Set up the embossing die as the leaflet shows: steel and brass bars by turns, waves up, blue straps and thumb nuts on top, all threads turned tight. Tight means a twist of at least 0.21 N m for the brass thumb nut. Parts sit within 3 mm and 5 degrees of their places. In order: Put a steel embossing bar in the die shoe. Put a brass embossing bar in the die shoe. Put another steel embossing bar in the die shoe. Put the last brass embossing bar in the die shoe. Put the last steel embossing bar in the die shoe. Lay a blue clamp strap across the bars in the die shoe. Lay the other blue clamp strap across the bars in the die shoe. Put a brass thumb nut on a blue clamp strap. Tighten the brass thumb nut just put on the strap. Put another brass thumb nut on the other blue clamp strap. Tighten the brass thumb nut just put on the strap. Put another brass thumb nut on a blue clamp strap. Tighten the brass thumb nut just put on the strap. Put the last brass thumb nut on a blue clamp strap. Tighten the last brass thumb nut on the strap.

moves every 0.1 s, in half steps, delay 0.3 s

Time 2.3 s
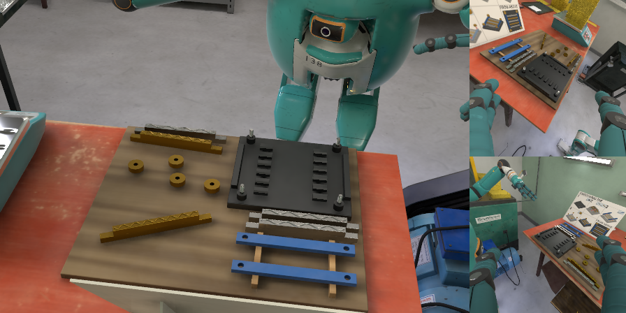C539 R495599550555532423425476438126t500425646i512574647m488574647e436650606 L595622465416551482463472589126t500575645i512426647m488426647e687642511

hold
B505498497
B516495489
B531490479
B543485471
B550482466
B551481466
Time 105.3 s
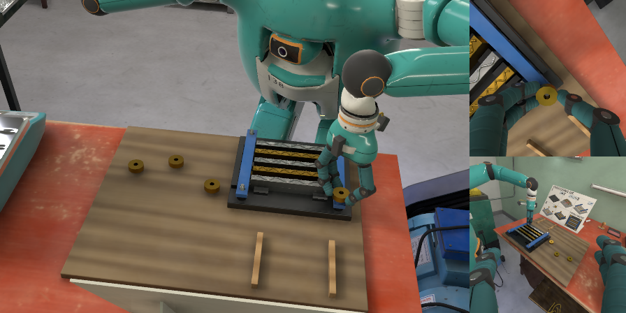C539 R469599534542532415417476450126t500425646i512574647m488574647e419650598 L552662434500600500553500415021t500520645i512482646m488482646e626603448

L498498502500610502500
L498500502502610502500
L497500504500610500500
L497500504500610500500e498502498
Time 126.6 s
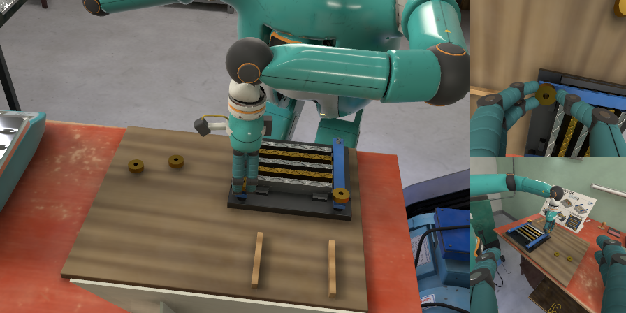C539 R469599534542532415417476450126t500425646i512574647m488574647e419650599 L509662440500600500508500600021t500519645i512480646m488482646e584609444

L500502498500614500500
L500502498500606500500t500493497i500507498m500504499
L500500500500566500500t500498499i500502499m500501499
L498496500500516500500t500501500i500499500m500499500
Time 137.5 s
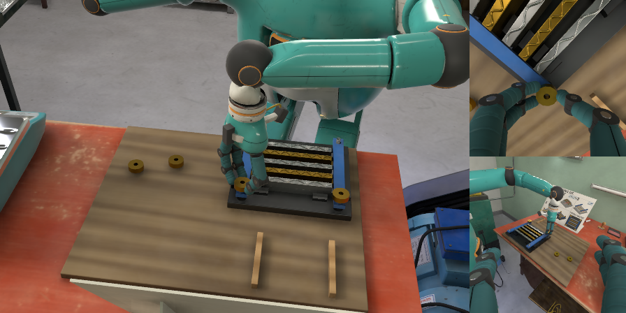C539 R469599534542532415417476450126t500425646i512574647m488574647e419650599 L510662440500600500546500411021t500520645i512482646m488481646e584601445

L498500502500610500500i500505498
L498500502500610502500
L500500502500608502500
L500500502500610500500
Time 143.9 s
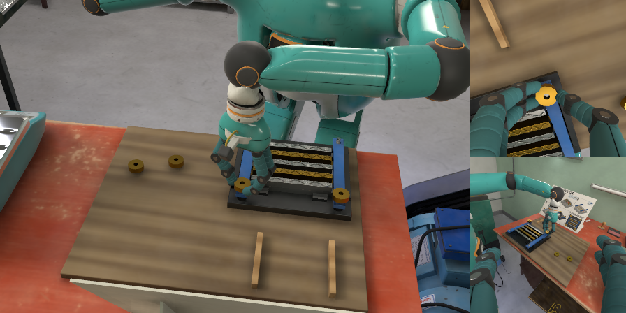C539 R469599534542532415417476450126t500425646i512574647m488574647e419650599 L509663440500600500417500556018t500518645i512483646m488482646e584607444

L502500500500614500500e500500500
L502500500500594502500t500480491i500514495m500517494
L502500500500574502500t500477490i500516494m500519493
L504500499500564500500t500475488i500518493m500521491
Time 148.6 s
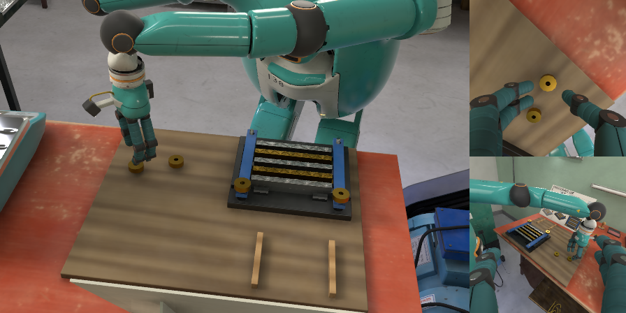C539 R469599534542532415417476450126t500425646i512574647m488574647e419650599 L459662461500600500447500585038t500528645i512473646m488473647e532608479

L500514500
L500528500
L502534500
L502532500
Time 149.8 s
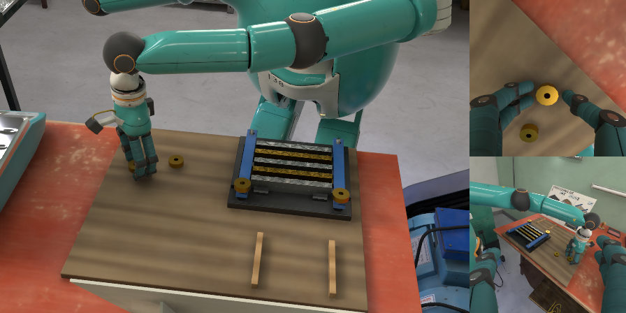C539 R469599534542532415417476450126t500425646i512574647m488574647e419650599 L459671461500600500447500585038t500528645i512473646m488473647e532613477

L500498500t500490500i500510500m500505500
Li500506500m500505500
Lt500496500i500504500m500505500
Lt500501500i500499500m500505500
Lt500498500i500501500m500501500
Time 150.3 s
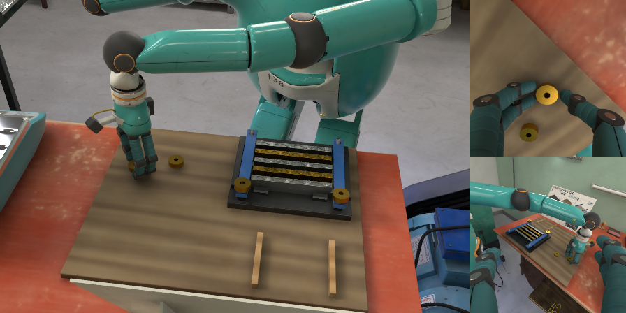C539 R469599534542532415417476450126t500425646i512574647m488574647e419650599 L459671461500600500447500585028t500523645i512478646m488476647e532613477

Lt500494499i500505499m500503499
Lt500490497i500508498m500505498
L500498500t500491497
L500484500t500491497i500509498m500506499
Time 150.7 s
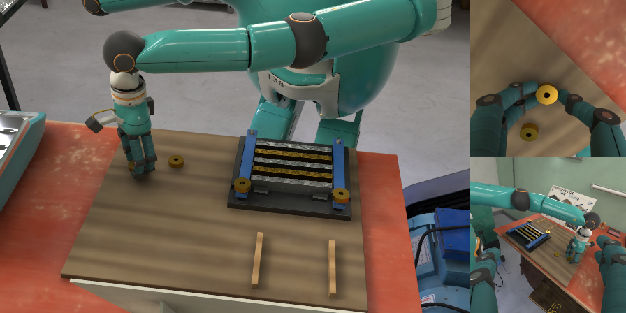C539 R469599534542532415417476450126t500425646i512574647m488574647e419650599 L459671461500600500447500585024t500521645i512479647m488480647e533613477

L500464500t500491497i500510497m500505498
L502446500
L506436501500494500500m500505498
L523444509500482498500t500490497
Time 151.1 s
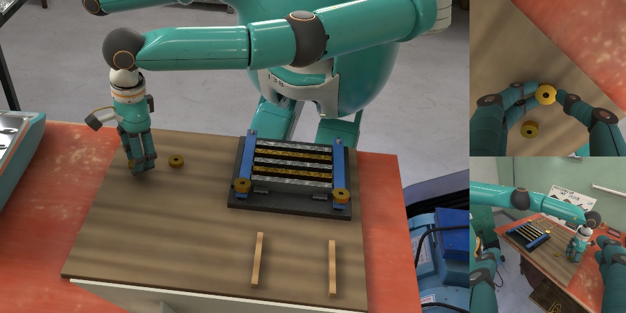C539 R469599534542532415417476450126t500425646i512574647m488574647e419650599 L459668461500600500447500585021t500518645i512480647m488482646e532612477

L542460515500468498500i500510497
L559480520502452500500
L572492525502442500500
L582498529500436498500e576480438
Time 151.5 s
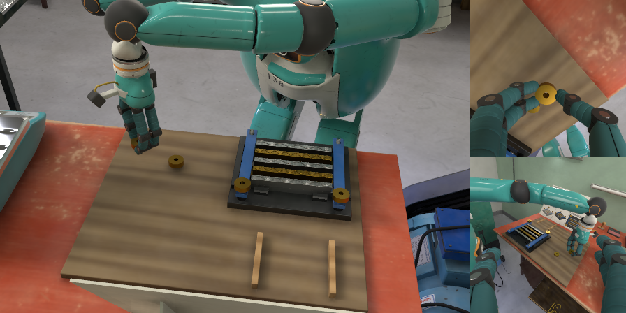C539 R469599534542532415417476450126t500425646i512574647m488574647e419650599 L463656462501600499439501579020t500518645i512480647m488482646e535606475

L595500536500424498500e585468446
L606502540502414498500e590468451
L614504542502408498500
L614510540502408498500
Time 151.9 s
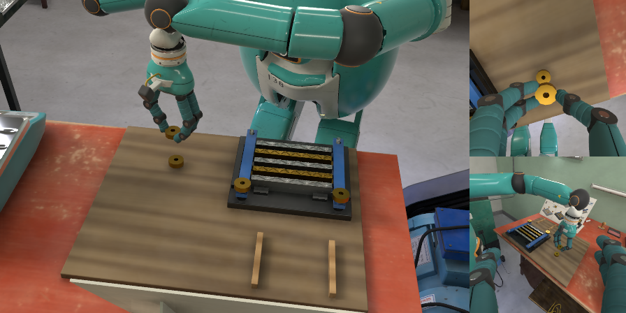C539 R469599534542532415417476450126t500425646i512574647m488574647e419650599 L479655468500600499411500545020t500518645i512480647m488482646e551602460

L601510535502420498500
L583512531502432498500
L555510521502454498500
L532508513500472498500
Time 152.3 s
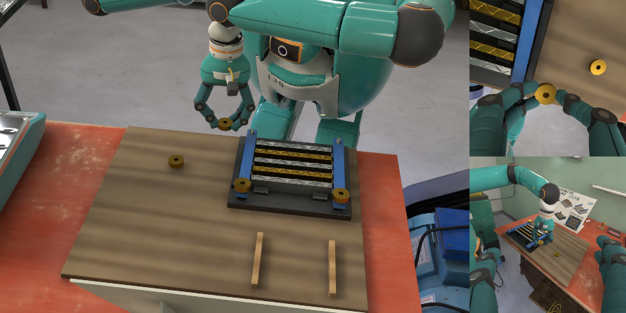C539 R469599534542532415417476450126t500425646i512574647m488574647e419650599 L503656477499600499402499479020t500518645i512480647m488482646e571596450

hold
L502500500502496498500
L500500500502500498500
L500500500
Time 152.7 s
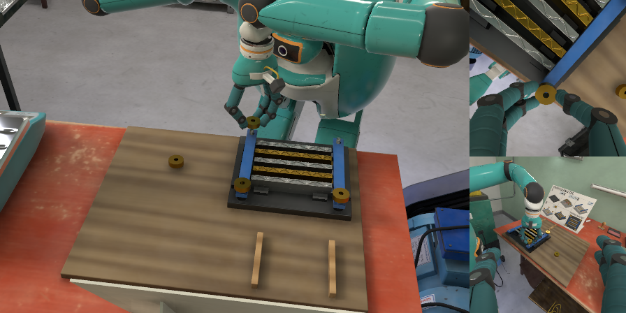C539 R469599534542532415417476450126t500425646i512574647m488574647e419650599 L514658481499600499413499451020t500518645i512480647m488482646e581594448

hold
L498504502
L496508501500498500500
L498510502
L500510500
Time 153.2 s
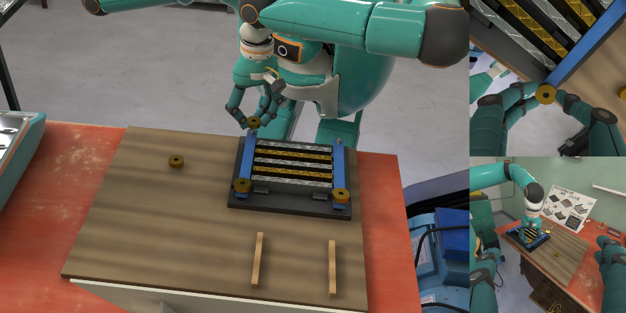C539 R469599534542532415417476450126t500425646i512574647m488574647e419650599 L514658481500600500413500450020t500518645i512480647m488482646e581594448

L500510500
L500512500
L500512500
L500508500
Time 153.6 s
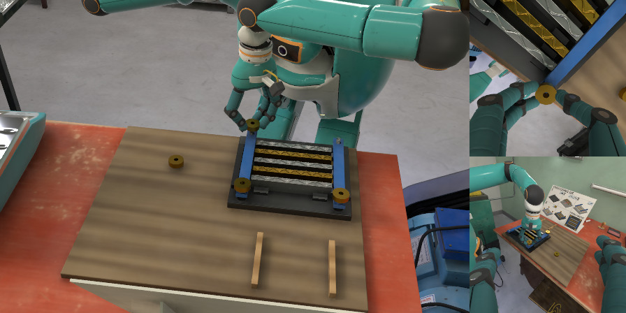C539 R469599534542532415417476450126t500425646i512574647m488574647e419650599 L514660481500600500414500450020t500518645i512480647m488482646e580595447

L502506500
hold
L500500500
hold
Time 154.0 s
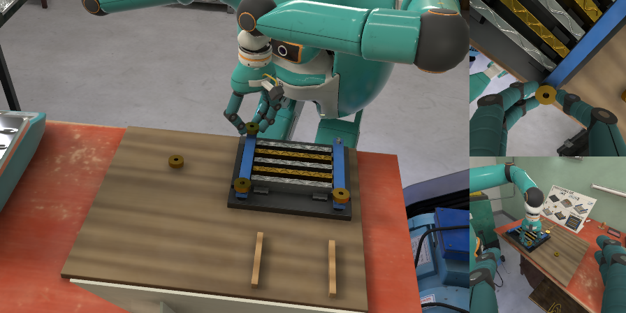C539 R469599534542532415417476450126t500425646i512574647m488574647e419650599 L513662481500600500414500450020t500518645i512480646m488482646e580596447

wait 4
L500500502500548500500
L500500502500598502500m500504499
L502500502500614502500
L502500502500616502500e498514498
L501502504500618500500
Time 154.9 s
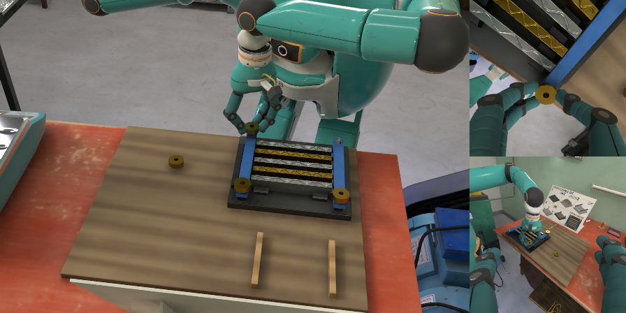C539 R469599534542532415417476450126t500425646i512574647m488574647e419650599 L513662481500600500407500463020t500518645i512480646m488482646e580597447

L502502502500618500500
L502500502500618500500e501516496
L504500503502618502500
L504500501502616502500e505514497
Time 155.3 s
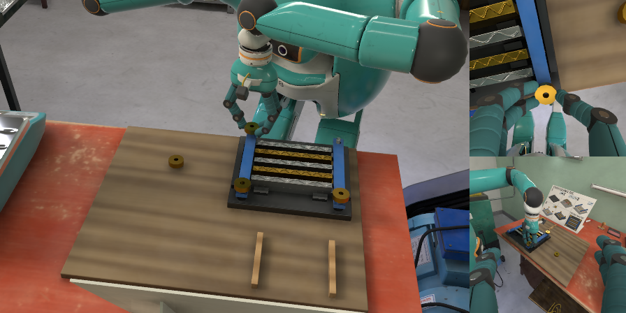C539 R469599534542532415417476450126t500425646i512574647m488574647e419650599 L514662482500600500412500547020t500518645i512479647m488482646e579601446

L502502500500616500500t500492497
L502502500500618500500
L502500498500618500500m500503500e505510497
L502500498502618502500
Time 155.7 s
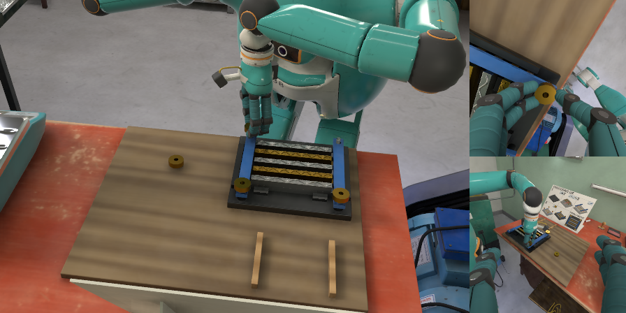C539 R469599534542532415417476450126t500425646i512574647m488574647e419650599 L514662482500600500481500598020t500518645i512479647m488482646e580604446

L502502498502618500500m500504499
L502502498500618500500
L500500498500618500500e498508500
L500500498500616500500
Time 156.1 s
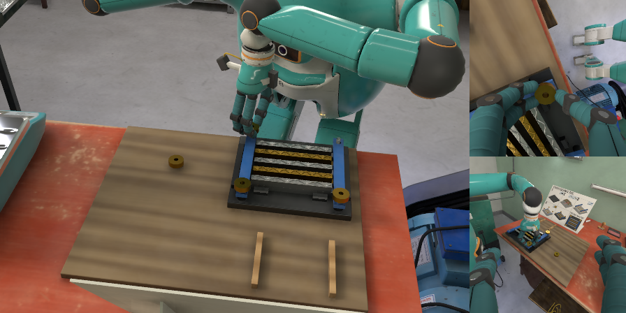C539 R469599534542532415417476450126t500425646i512574647m488574647e419650599 L515662482500600500564500577020t500518645i512479647m488481646e580607445

L500500498500610500500t500495498i500508498m500502499
L498498502500568500500t500498500i500503500m500501500
L497496504500518500500t500501500i500499500m500499500
L499492504500458500500t500502500i500498500m500498500
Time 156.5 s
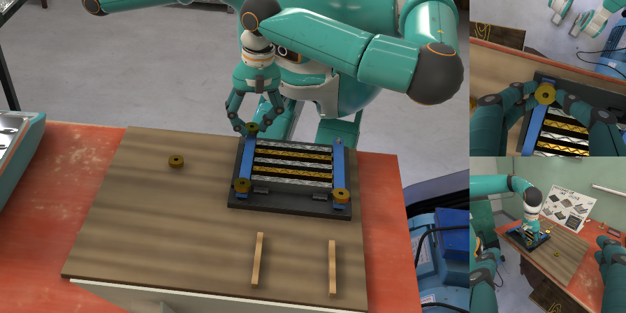C539 R469599534542532415417476450126t500425646i512574647m488574647e419650599 L515662481500600500600500499020t500518645i512479647m488482646e580609445

L499488504500414500500t500503500i500496500m500497500e500480502
L500492502500394500500t500503500i500495500m500496500e502476502
L500498500500390500500t500506499m500495500
L500500500500390500500i500498499
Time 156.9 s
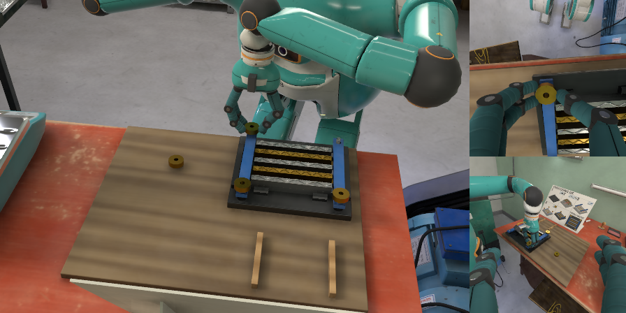C539 R469599534542532415417476450126t500425646i512574647m488574647e419650599 L515661481500600500599500483024t500520646i512478647m488480647e580610445

L500500502500390498500
L498500502500390498500t500501500
L498500500500390500500e502482502
L500500500500390500500
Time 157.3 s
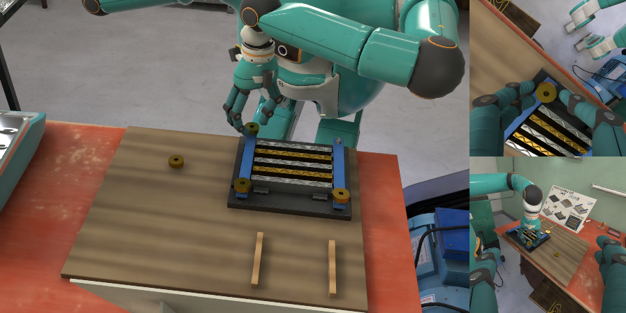C539 R469599534542532415417476450126t500425646i512574647m488574647e419650599 L514660482500600500580500560034t500526645i512474647m488475647e580606445

L500500500500392500500
L498500500500392498500
L498500500500392498500e500484502
L498500500500390500500
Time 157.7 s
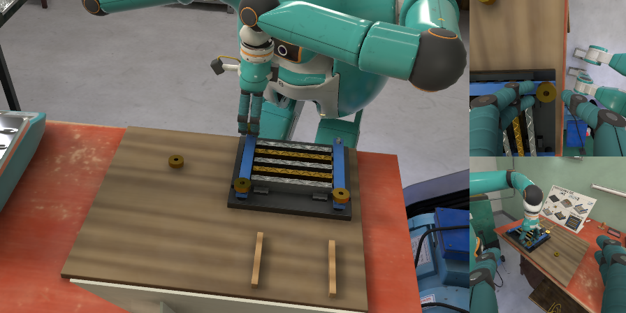C539 R469599534542532415417476450126t500425646i512574647m488574647e419650599 L514660482500600500509500600036t500527645i512474646m488474647e580603446

L500500498498390500500
L500500500500390498500e501480504
L498500500500390498500
L498500498500390500500
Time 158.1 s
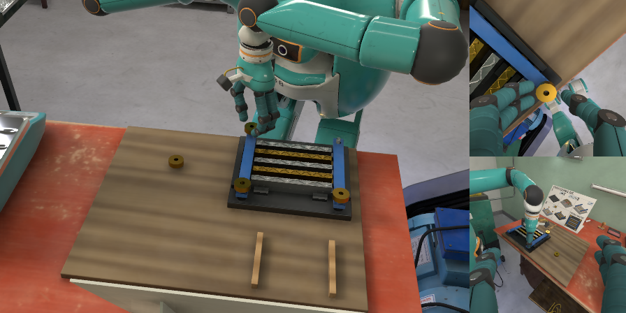C539 R469599534542532415417476450126t500425646i512574647m488574647e419650599 L514660482500600500434500575036t500527645i512474646m488474647e580600446

L500498498500390500500
L502500498500390498500
L500500498500392498500e503478505
L500500498498390500500
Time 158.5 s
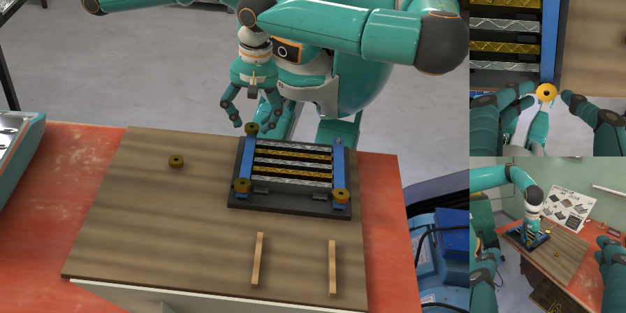C539 R469599534542532415417476450126t500425646i512574647m488574647e419650599 L513660481500600500400500501036t500527645i512474646m488474647e580596447

L500500500498390500500
L502500500500390498500
L502500500500390498500e503476507
L502504498500390500500
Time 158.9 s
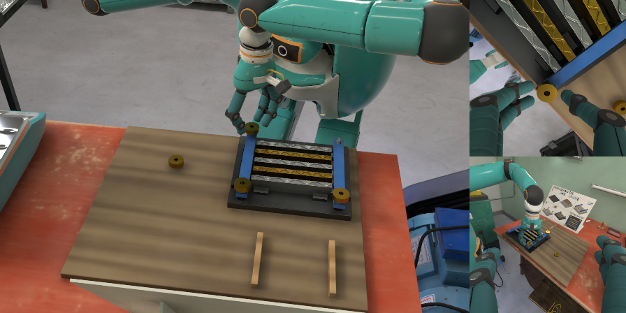C539 R469599534542532415417476450126t500425646i512574647m488574647e419650599 L514660481500600500432500427036t500527645i512474646m488474647e580592448

L502506500500392500500t500496500i500503500m500504500
L502508500500392498500i500504500m500505500
L500508502500398498500t500496500m500505500
L500504500500436500500t500496500i500504500m500505500
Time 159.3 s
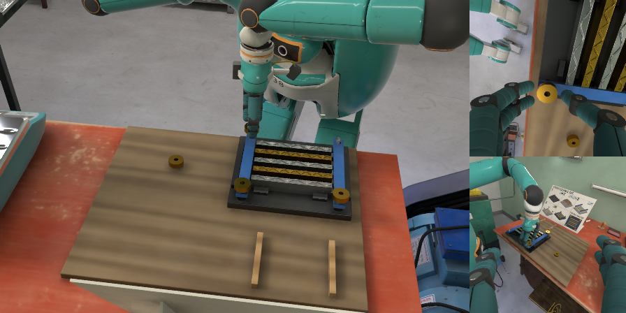C539 R469599534542532415417476450126t500425646i512574647m488574647e419650599 L514660481500600500508500400036t500527645i512474646m488474647e581588450

Lt500496500i500504500m500504500
L500500500500496500500t500496500i500504500
Lt500499500i500501501m500501500
Lt500496499i500501500m500504499
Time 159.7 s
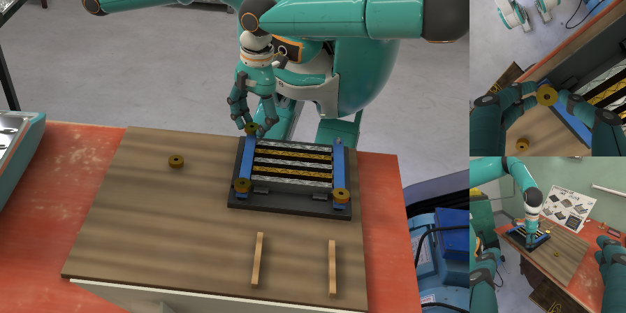C539 R469599534542532415417476450126t500425646i512574647m488574647e419650599 L514662481500600500569500427027t500522645i512478646m488479647e580585451

Lt500492497i500504499m500507498
L500500500500532500500t500489496i500506498m500509497e500500500
L500500500500580500500i500506498
L498500500500608502500t500489496i500507498m500509497
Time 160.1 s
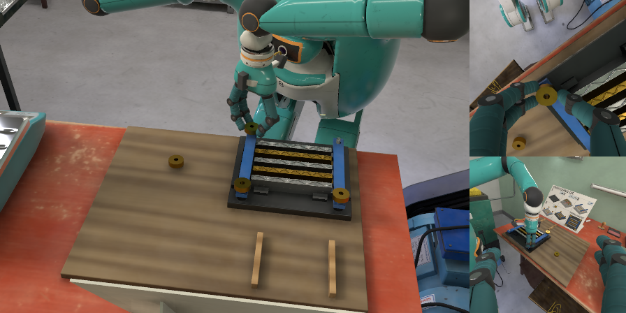C539 R469599534542532415417476450126t500425646i512574647m488574647e419650599 L514662481500600500570500429023t500521646i512480647m488481647e580585451

L498500502502616502500
L498500502500618500500i500506498e497520493
L498500502500618500500
L498500502500618502500
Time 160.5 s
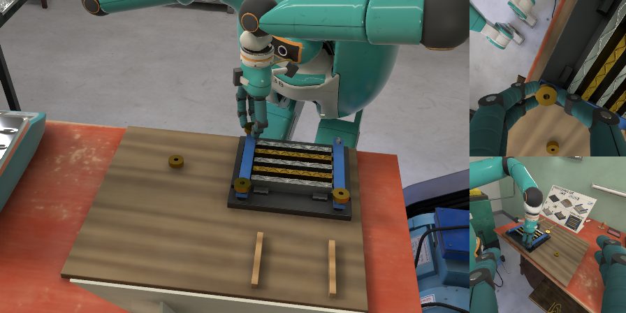C539 R469599534542532415417476450126t500425646i512574647m488574647e419650599 L514662481500600500517500401021t500520645i512482646m488482646e580588450

L499500504502616502500e501518494
L499500504500618500500
L499500504500620500500
L499500504500618502500
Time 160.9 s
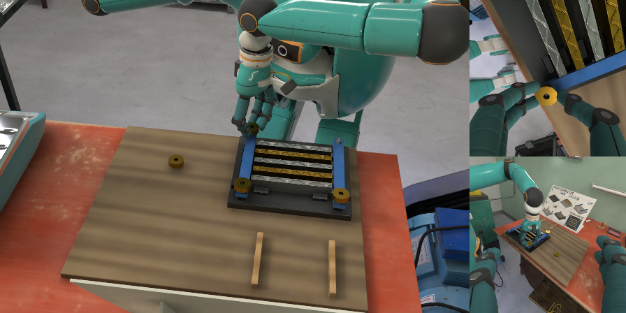C539 R469599534542532415417476450126t500425646i512574647m488574647e419650599 L514662481500600500435500424021t500520645i512482646m488482646e580593448

L501500504500618502500e501514496
L501500504500618500500
L501500504500618500500
L502500502502618500500
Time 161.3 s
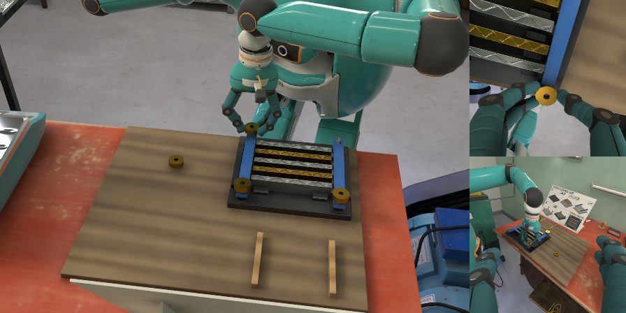C539 R469599534542532415417476450126t500425646i512574647m488574647e419650599 L514662481500600500400500504021t500520645i512482646m488482646e580597447

L502500502502618500500e498512498
L504500503500616500500
L504500503500618502500
L502500500500618502500
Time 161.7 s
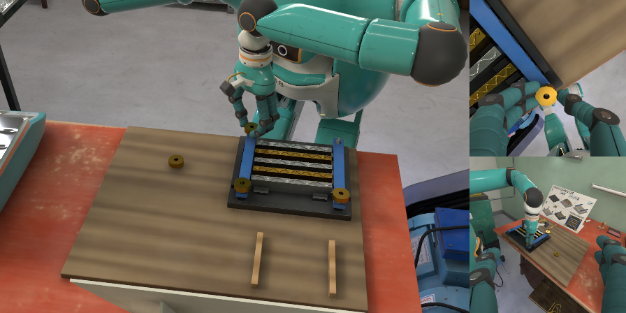C539 R469599534542532415417476450126t500425646i512574647m488574647e419650599 L514662481500600500440500580021t500520645i512482646m488482646e580601446

L502500500500618500500e500510498
L502500500500616500500
L502500498502616500500
L502500498502618500500
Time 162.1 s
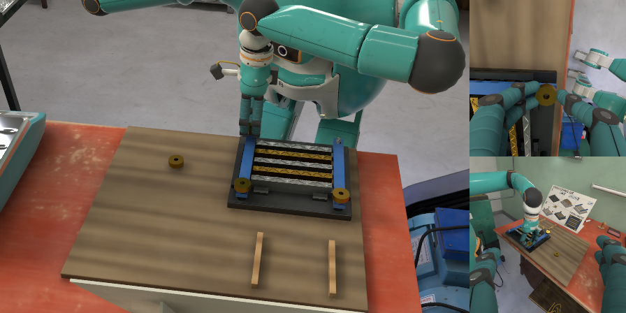C539 R469599534542532415417476450126t500425646i512574647m488574647e419650599 L514662482500600500524500597021t500520645i512481646m488482646e580604446

L502500498500618502500e502508498
L500500498500618502500
L500500498500618500500
L500498498500586500500t500495499i500503499m500504499
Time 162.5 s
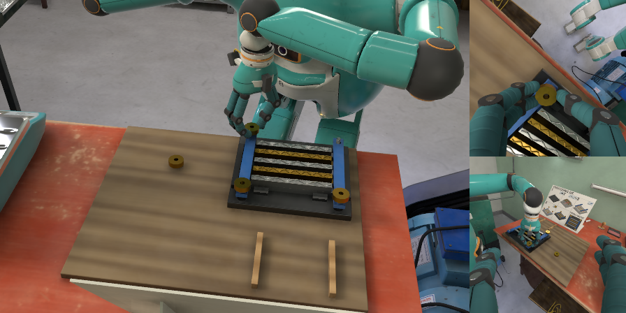C539 R469599534542532415417476450126t500425646i512574647m488574647e419650599 L514662481500600500590500543021t500520645i512481646m488481646e580607445

L500496500500538500500t500501500i500499500m500499500
L500492500500482500500t500502500i500498500m500498500
L500488502500428500500t500503500i500497500m500497500e500484502
L500492502500398500500t500503500i500496500m500497500e502478502
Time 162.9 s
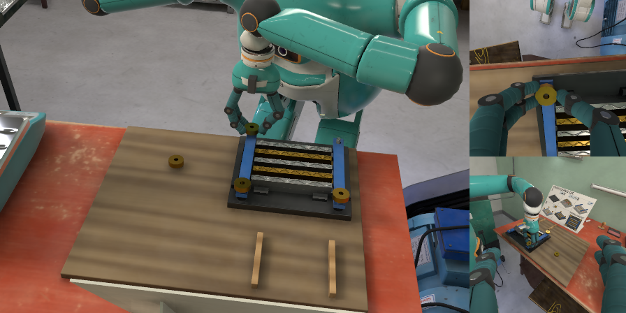C539 R469599534542532415417476450126t500425646i512574647m488574647e419650599 L515662481500600500596500473022t500520645i512481646m488481647e580609445

L500496502500390498500t500504500i500496500m500495500e500484502
L500500500500392498500t500504500i500497500
L500500500500392500500i500498500
L500500500500390500500m500499500e502484502
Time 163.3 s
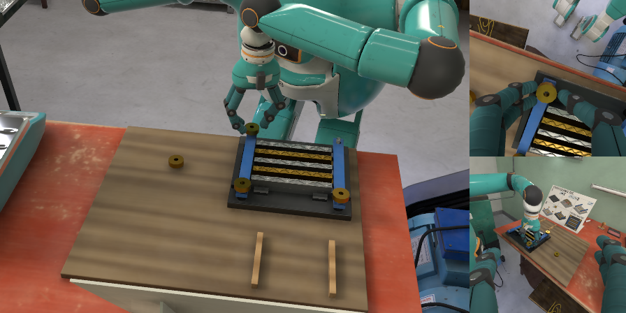C539 R469599534542532415417476450126t500425646i512574647m488574647e419650599 L514660481500600500596500528029t500523645i512477646m488478647e580607445

L500500502500390498500i500499500
L498500502500390498500
L498500500500390500500e500482502
L498500500500390500500
